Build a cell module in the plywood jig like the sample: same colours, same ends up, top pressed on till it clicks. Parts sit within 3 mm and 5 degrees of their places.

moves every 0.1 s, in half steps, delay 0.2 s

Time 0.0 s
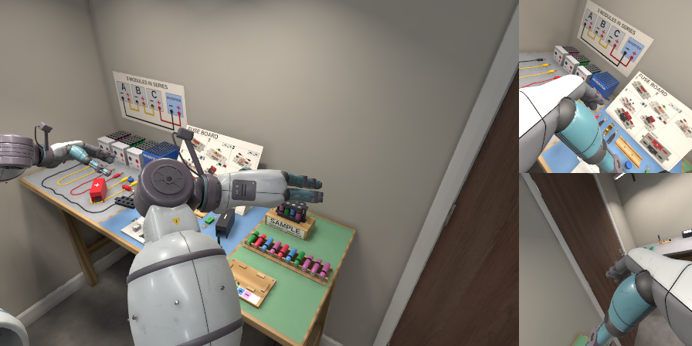C531 R517586376544551574590479461119t521486652i530630654m506630655e494636261 L377622461579556525536490407119t521514652i530370654m506370654e250639461

hold
R500498500 L500498500
R499490498e499490498 L500490500e514514503
R499480498e499480498 L499480498e523520502
R499470498e498470497 L501470497e526514500
R499462498e497460495 L502462499e522502498
R499458498e497452492 L502456499e522494498
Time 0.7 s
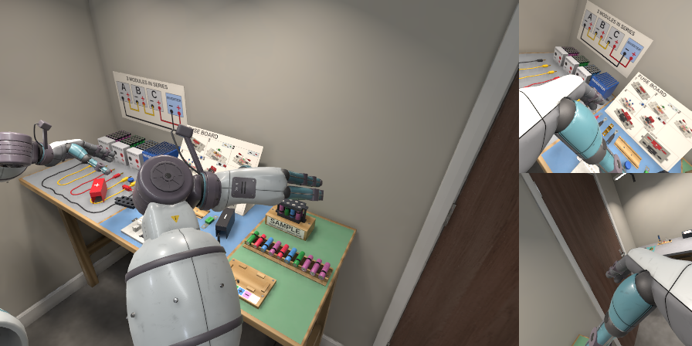C531 R517584376544551574590479461119t521486652i530630654m506630655e494634261 L377620461579556524536490407119t521514652i530370654m506370654e252641461

R499450498e496442490 L500450500502500499500e524488497
R500442500e494434490 L500442500e529486498
R500446500502500499500e495438492 L500448500e524482497
R500454500e496448493 L500454500e518476495
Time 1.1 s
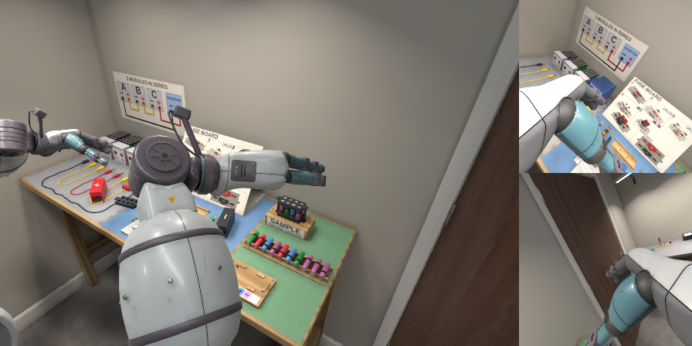C531 R517575376544551574590479461119t521486652i530630654m506630655e494624259 L377611461579556525536490407119t521514652i530370654m506370654e257640461

R499460498e497456495 L500460500e511476495
R500458500e496452493 L500458500e514476496
R500462500e497456495 L500462500e511478495
R500462500e496456493 L502462499e510476494
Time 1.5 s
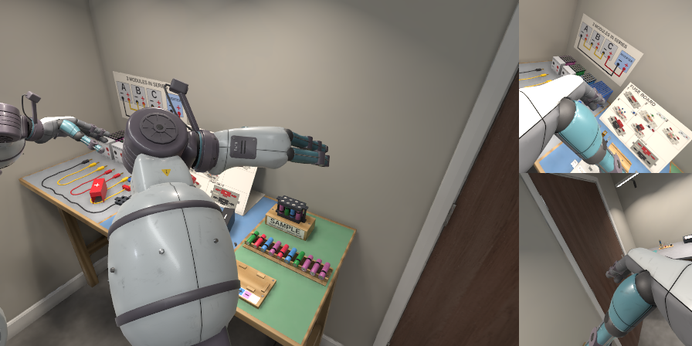C531 R517564376544550575590479461119t521486652i530630654m506630655e493610257 L377600461579556525536490407119t521514652i530370654m506370654e262635460

R499456498e495448492 L502456499e513472494
R499452498e495444492 L499452498e513468494
R499456498e495448492 L499456498e510472494
R500458500e496450493 L500458500e507470493
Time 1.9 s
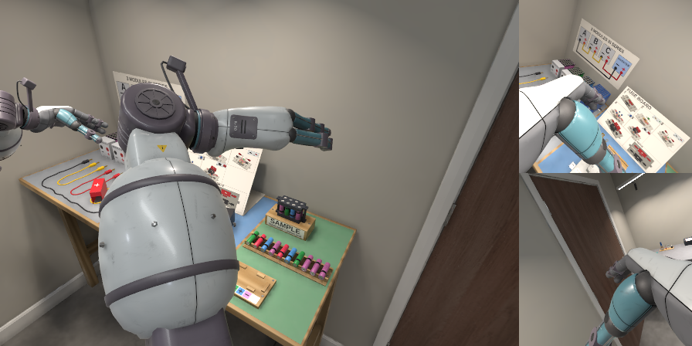C531 R517554376544550575590479461119t521486652i530630654m506630655e492599255 L377590461579555525536490407119t521514652i530370654m506370654e264629459

R500456500e495450492 L500458500e507470493
R500460500e495450492 L500458500e507472493
R499458498e495448489 L500458500e508472490
R500454496e494444487 L499452498503500501500e507466488
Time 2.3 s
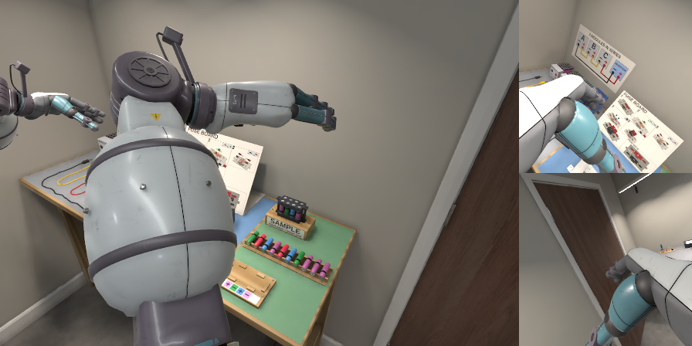C531 R517547376544550575590479461119t521486652i530630654m506630655e491591254 L377583461579555525536490407119t521514652i530370654m506370654e265624458

R498452497e493440485 L501452497e504464488
R499452498e492436484 L501452497e506464487
R499450498502500499500e488430481 L499450498e506466484
R499448498e487426480 L499450498e505466482
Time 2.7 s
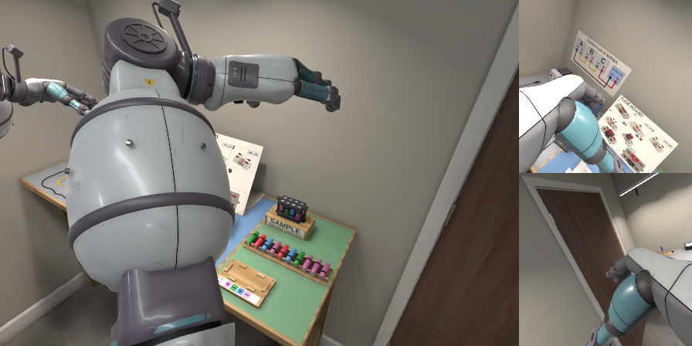C531 R516537375544550575590479461119t521486652i530630654m506630655e490580252 L377573461579556525536491407119t521514652i530370654m506370654e267618456

R498448497e486424478 L499450498e501464480
R499452498e485420476 L500454500e502466477
R500456500e484416475 L500456500e501468476
R500458500e481414474 L500458500e502472473
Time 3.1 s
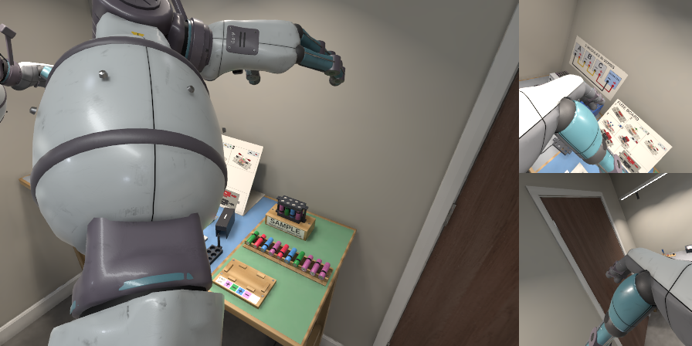C531 R516526375544549575590479461119t521486652i530630654m506630655e486560246 L377561460579555525536491407119t521514652i530370654m506370654e268608451

R501462502e478412474 L500462500e501476468
R499468503498500501500e478410474 L501470502e499480465
R500478504e478416476 L504480502e498488463
R503490505498500501500e484440486 L503494505e507504470
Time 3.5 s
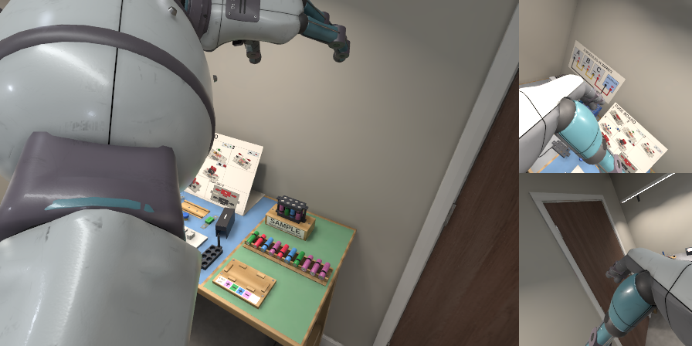C531 R516517375545549575589479460119t521486652i530630654m506630655e482542241 L377553460579556525536491407119t521514652i530370654m506370654e268603445

R505502508 L503506505497500499500e516520480
R505508508497500502500 L503510505e516522492
Le512506500
R499492498
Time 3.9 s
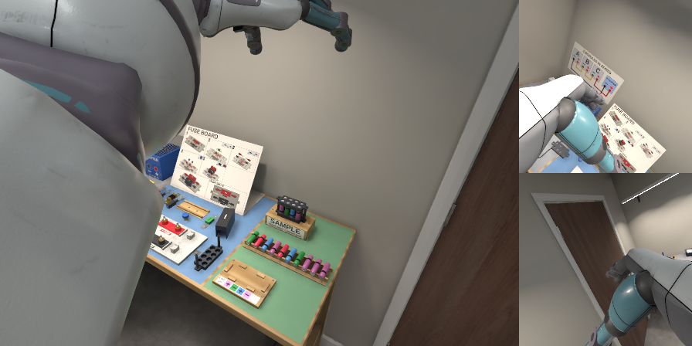C531 R517516376544550574590479461119t521486652i530630654m506630655e480533239 L377552461579556524535490407119t521514652i530370654m506370654e269605440

hold
hold
B500499500
R500498500 B500497499
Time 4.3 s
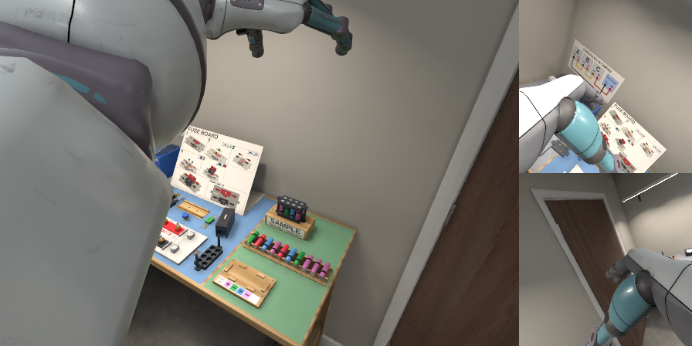C531 R517516377544551574590479461119t521486652i530630654m506630655e480532240 L378553461579556524536490407119t521514652i530370654m506370654e270606440

B500494499
B500490498
B501487498
L502496496 B501484497
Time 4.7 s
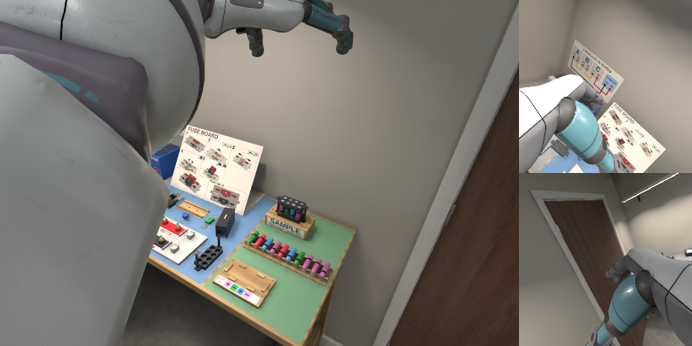C531 R518516376544551574590479461119t521486652i530630654m506630655e481532239 L378553461580556524535490407119t521514652i530370654m506370654e272606440

B501481497
B501478497
B501475496
B501472495
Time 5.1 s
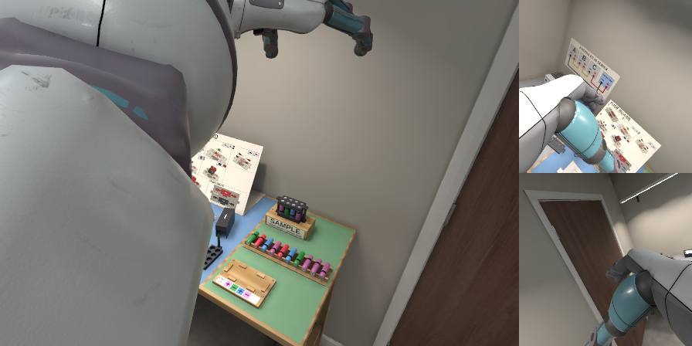C531 R524516372545551573589479460119t521486652i530630654m506630655e486532235 L386552458580556524535490407119t521514652i530370654m506370654e278606438

B501470495
B501468495
B502466494
B502464494
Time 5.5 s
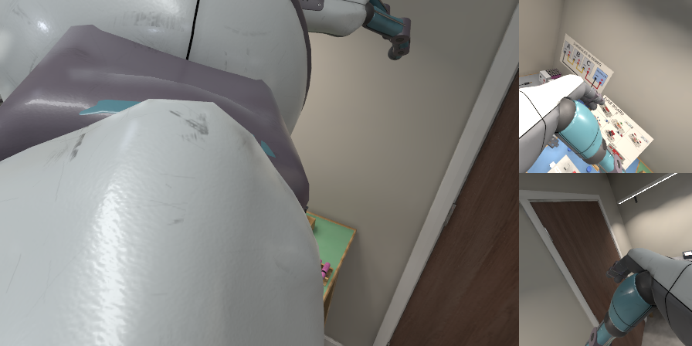C531 R537516364546551573589479459119t521486652i530630654m506630655e498532227 L400552453580556522533490406119t521514652i530370654m506370654e294606433

B502463494
B501461494
B501460493
B502459493
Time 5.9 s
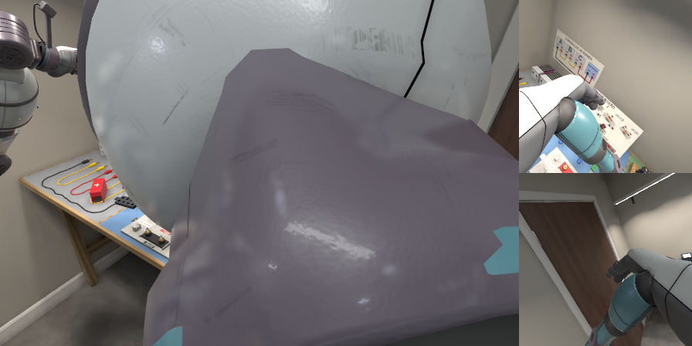C531 R550516357547551572588479457119t521486652i530630654m506630655e508532221 L414552447580556521532490406119t521514652i530370654m506370654e306606429

B502459493
B502458493
B501458493
B502458493
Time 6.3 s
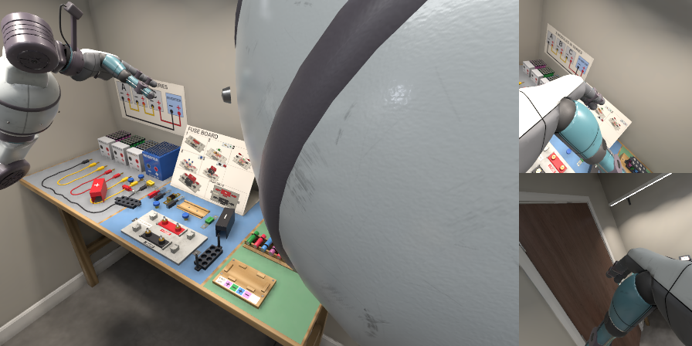C531 R569516344548551571587479455119t521486652i530630654m506630655e525532209 L435552437581556520530490405119t521514652i530370654m506370654e329606422

B502459493
B502460493
B501461493
B501462494
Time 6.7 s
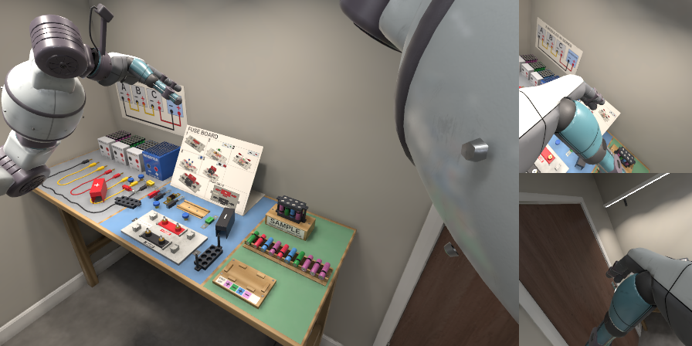C531 R584516334550551570586479454119t521486652i530630654m506630655e536532201 L451552430581556518528490405119t521514652i530370654m506370654e343606417

B501463494
B502465494
B502467494
B501469495
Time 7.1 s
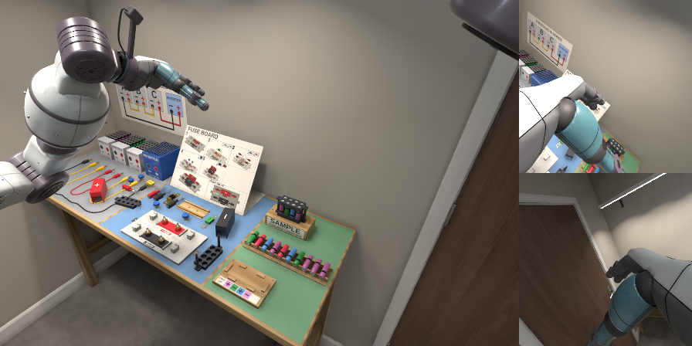C531 R601516322551551569585479452119t521486652i530630654m506630655e551532189 L470552421581556516526490404119t521514652i530370654m506370654e363606409

B501471495
B501474496
B501477496
B501479497
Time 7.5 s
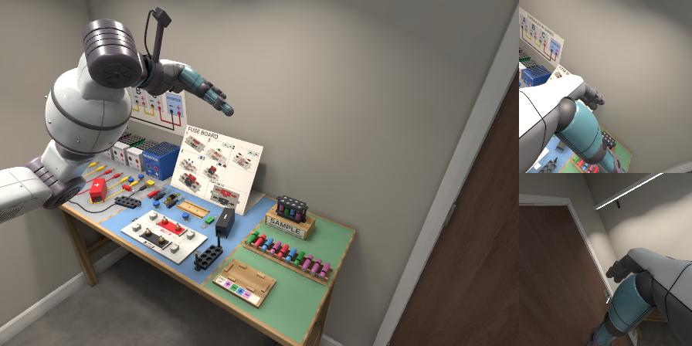C531 R613516313552551568585480451119t521486652i530630654m506630655e561533181 L484552414582556515525490404119t521514652i530370654m506370654e376606404

B501482497
B501485497
B501489498
B500492499
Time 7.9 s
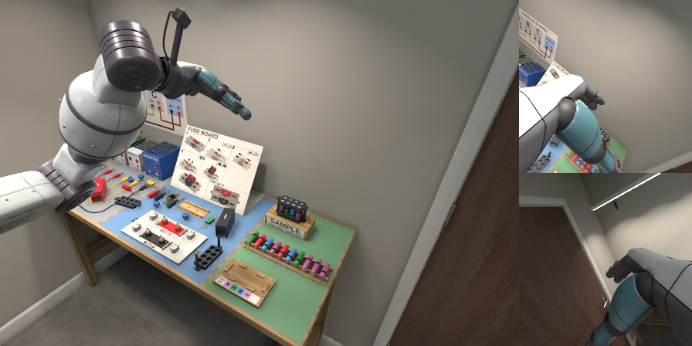C531 R620516308553551568584480450119t521486652i530630654m506630655e566533177 L492552410582556515524490403119t521514652i530370654m506370654e382606402

B500495499
hold
hold
hold
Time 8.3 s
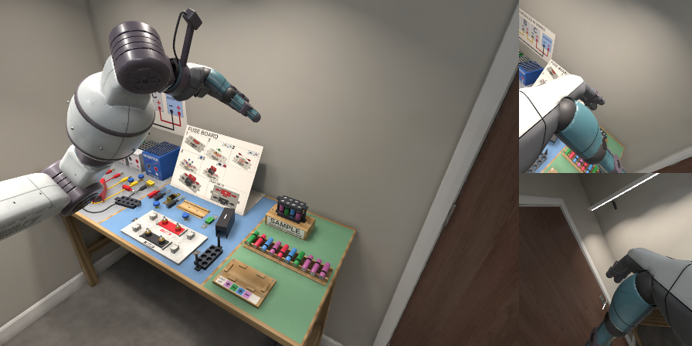C531 R623516305553551568584480450119t521486652i530630654m506630655e569533174 L496552407582556514524490403119t521514652i530370654m506370654e387606400

hold
hold
hold
hold
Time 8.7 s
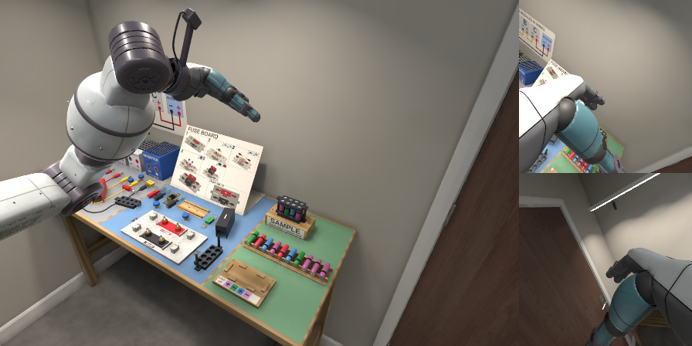C531 R623516306553551568584479450119t521486652i530630654m506630655e569532175 L495552408582556514523490403119t521514652i530370654m506370654e387606400

Li499500500m500503500
Li497500500m500524497
Li494500500m501557479
Li493500499m502568451
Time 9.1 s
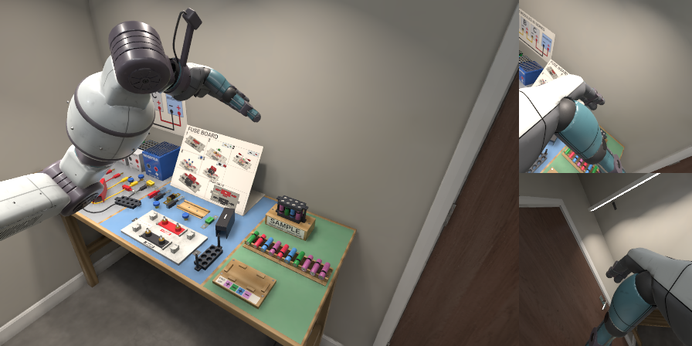C531 R623516305553551568584479450119t521486652i530630654m506630655e569532174 L496552407582556514523490403119t521514652i529370654m506372654e387606400

Lm502549445
Lm502520460
hold
Lm500501494
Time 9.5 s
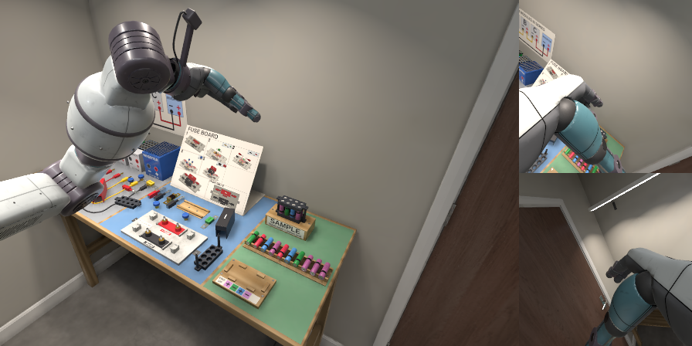C531 R623516306553551568584479450119t521486652i530630654m506630655e569532175 L496552408582556514523490403086t521514652i523373654m507441611e387606400

hold
Ri499500500m500497500 Lm500500499
Ri497500500m500476497
Ri494500499m501442479
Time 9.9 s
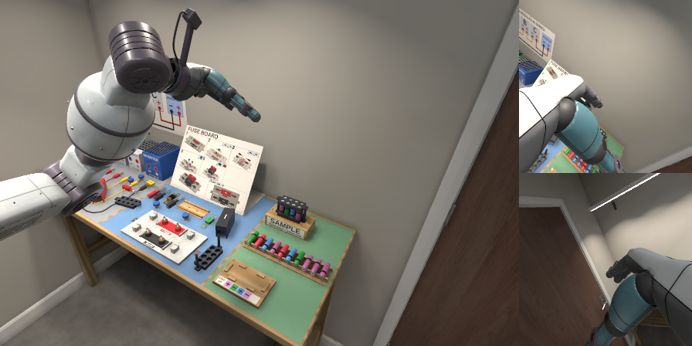C531 R623516306553551568584479450119t521486652i530630654m506630654e569532174 L496552408582556514523490403083t521514652i522374654m508446593e387606400

Ri493500499m502432450
Rm502451445
Rm502480460
hold
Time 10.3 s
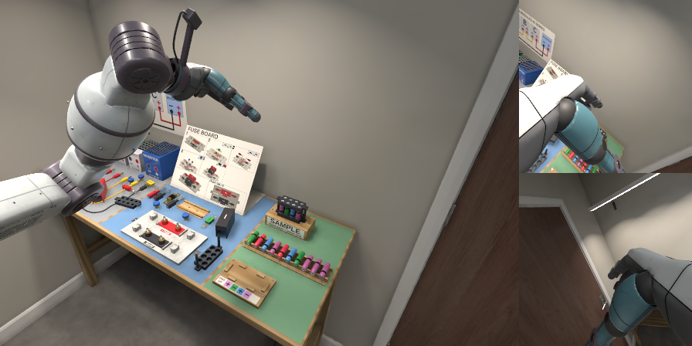C531 R623516305553551568584479450090t521486652i523629653m507564621e569532174 L496552408582556514523490403084t521514652i522374654m508445593e387606400

Rm501499495
Rm500500498
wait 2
R502504499
R506512498497498502500
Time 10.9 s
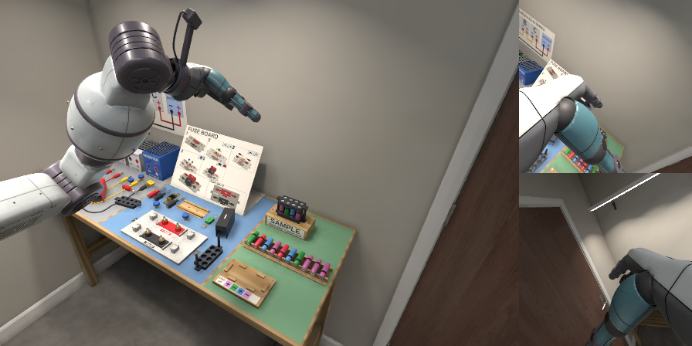C531 R623516305553551568584479450085t521486652i522629653m508554593e569532174 L496552408582556514523490403084t521514652i522374654m508445593e387606400

R512526500493496504500
R517538501492494505500
R522552500490494506500
R525566503488492510500e511542498
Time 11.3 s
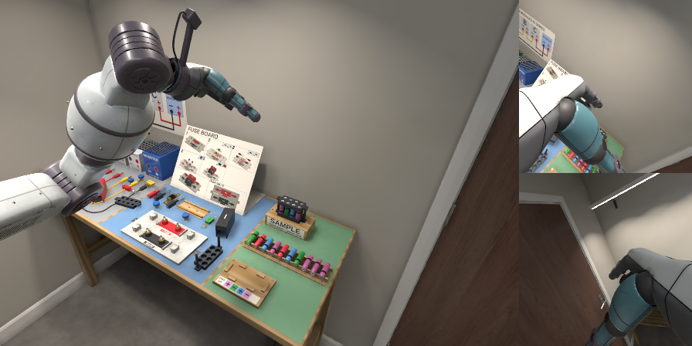C531 R625520305551554567585480452085t521486652i522629653m508554593e570536174 L495552408582556514523490403084t521514652i522374654m508445593e387606400

R527580504484488512500e512550500
R526592507481484512500e514562503
R523602514481482512500e516570506
R518614521481478515500e515576509
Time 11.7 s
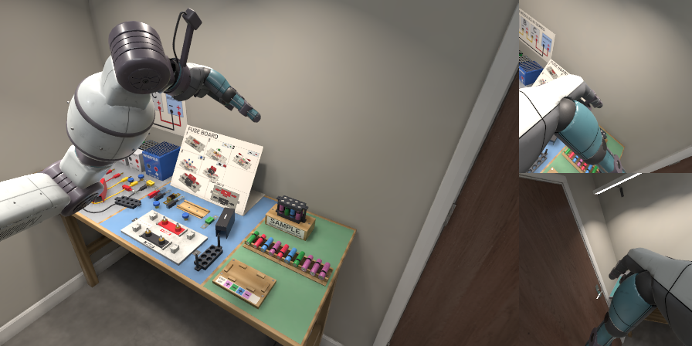C531 R629534306542564564590482460085t521486652i522629653m508554593e572547174 L496552408582556514523490403084t521514652i522374654m508445593e387606400

R514622529481474515500e517584515
R505628537480470513500e513590520
R496636545480468513500e516594528
R483634556481464512500e514596534
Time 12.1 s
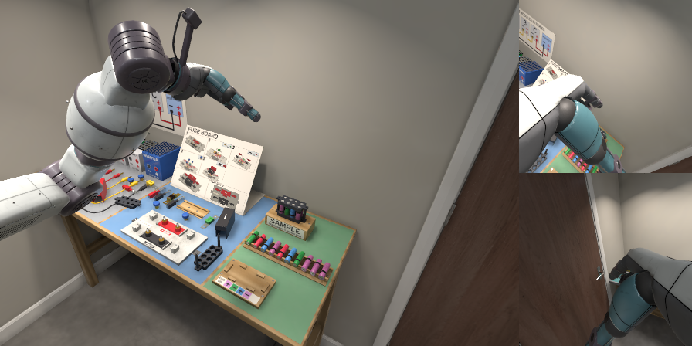C531 R632555310527575561596486475085t521486652i522629653m508554593e575559176 L496552407582556514523490403084t521514652i522374654m508445593e386605400

R473632565482460509500
R460632575482456509500
R450632582484456508500
R437626588487454506500e506586558
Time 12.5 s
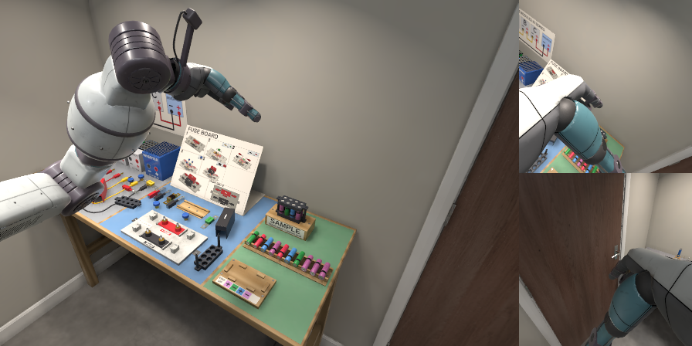C531 R627587322503585552600493506085t521486652i522629653m508554593e578583185 L496552407582556514523490403084t521514652i522374654m508445593e387606400

R428616591490452504500e502576558
R418606595492450503500e500574564
R413596594494452499500e498574570
R407590593496452498500e496566571
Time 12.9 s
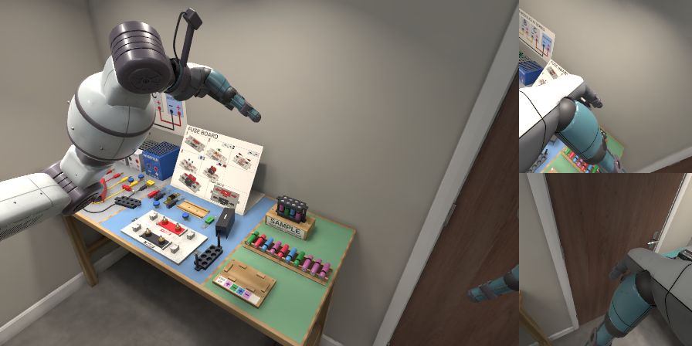C531 R612612340483589542592499540085t521486652i522629653m508554593e579600199 L496552408582556514524490403084t521514652i522374654m508445593e387605400

R403578590498454497500e495558570
R406566586500456496500e494550568
R406560579501460494500e492546565
R410546572504462495500e489540561
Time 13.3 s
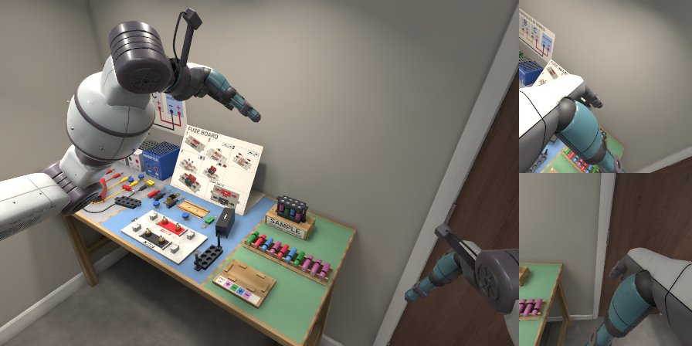C531 R595628356473591532576499565085t521486652i522629653m508554593e579610210 L496552408582556514524490403084t521514652i522374654m508445593e387605400

R418538564504466495500e491532556
R426534555504470495500e490528551
R435526546504476495500e492522543
R445520537502480496500e492516536
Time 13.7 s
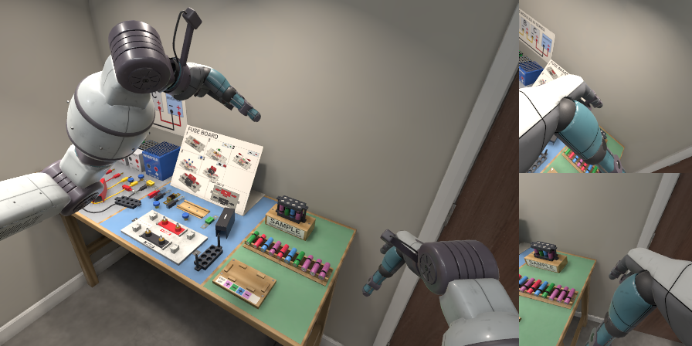C531 R576639371469592525555496584085t521486652i522629653m508554593e577619224 L496552408582556514524490403084t521514652i522374654m508445593e387605400

R458516527503484498500
R471508518503490498500
R485506510502494499500
hold
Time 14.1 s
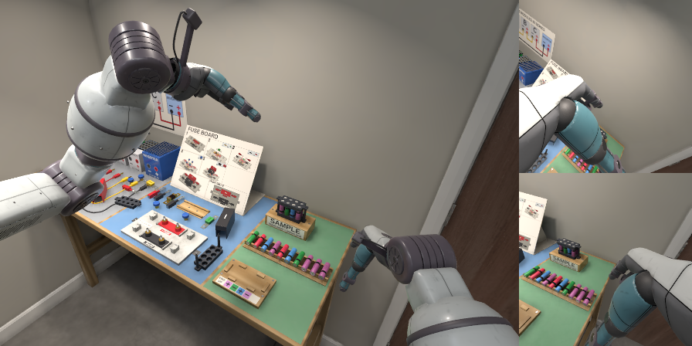C531 R564643380468592522541493591085t521486652i522629653m508554593e575622232 L496552408582556514524490403084t521514652i522374654m508445593e387605400

hold
hold
hold
hold
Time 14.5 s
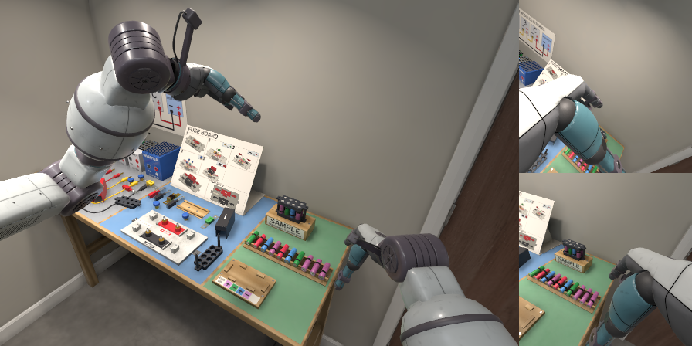C531 R562644381468592522538492592085t521486652i522629653m508554593e575623233 L496552408582556514523490403084t521514652i522374654m508445593e387606400

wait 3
L497508502504504502500t500499500i499501500
L492518503508510505500t500496501i499505500
L487532506512518507500t500493501i500508500
L485540507515524509500t500490501i500507499
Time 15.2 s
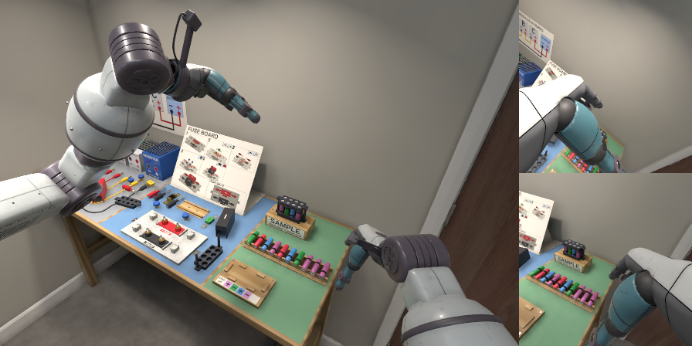C531 R562644381468592522538492592085t521486652i522629653m508554593e575623233 L495553408581556514522492403082t522513652i522377655m508445593e386606400

L482548509519528511500t500489501i500506499
L480550510520530513500t500489500i500506499
L479550508520530513500t500489500i500508500
L481550507519530511500t500489500i500510500e413516482
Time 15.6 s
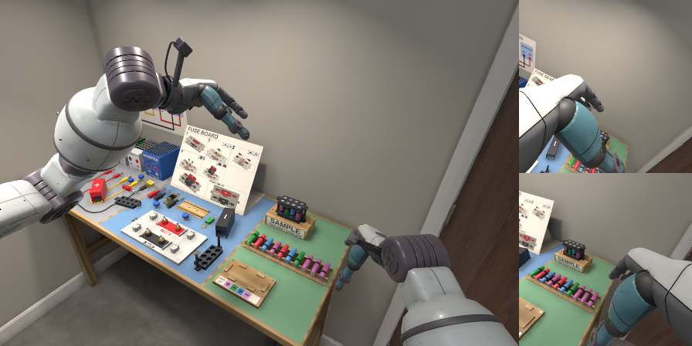C531 R562644381468592522538492592085t521486652i522629653m508554593e575623233 L492562409579561507505505400065t522502653i521387655m508445593e373611398

L481552507521530510500t500489500i500505500
L482552509521530510500t500496500i500505500
L482552509520532513500t500497500
L482552509520532513500t500501500i500501500
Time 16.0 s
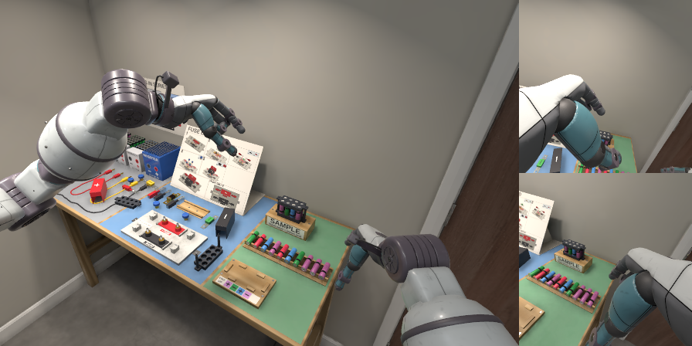C531 R562644381468592522538492592085t521486652i522629653m508554593e575623233 L488574410573569500481521404046t522488653i522396655m508445593e352615393

L482552509520530513500t500490499i501510499m500500498
L481552507519530511500t499500500i500501500m500501500
L481552507519530511500t500497500i500503500m500501500
L482552509519530511500t500502500i499495500m500500501
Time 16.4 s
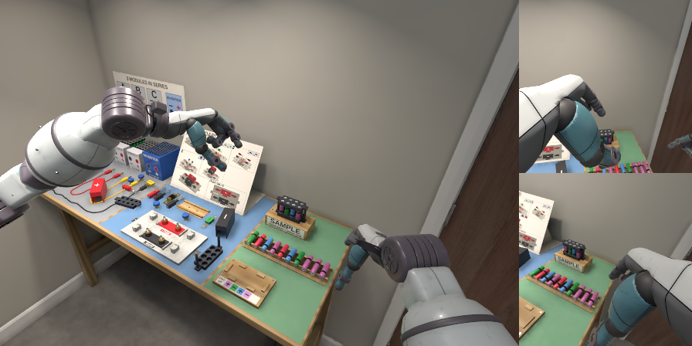C531 R562644381468592522538492592085t521486652i522629653m508554593e575623233 L484585412565576496458531415038t522483653i522403654m508446592e339615389

L482552509520530513500
L482552509520530513500t500501500
R500500500 L483552506520530513500e457478489
L483552506520530513500
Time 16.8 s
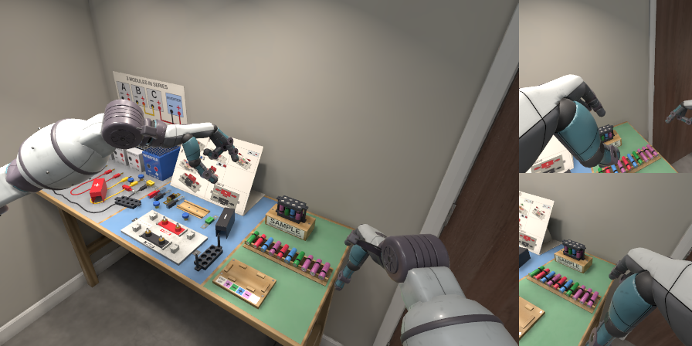C531 R562644381468592522538492592085t521486652i522629653m508554593e575623233 L481595413557582495440537429042t522485653i521399654m508446593e332613387

L481550507522530512500
L483552506519530511500
L483552506520530513500
L484552505520532513500
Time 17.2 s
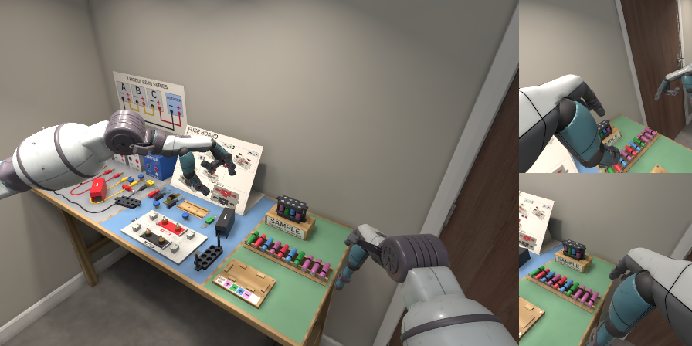C531 R562644381468592522538492592085t521486652i522629653m508554593e575623233 L476607415547588497422540452043t522485653i521399654m508446593e323608384

L483552506520530513500
L483552506520530513500
L483550506520530513500
L482552505520530513500
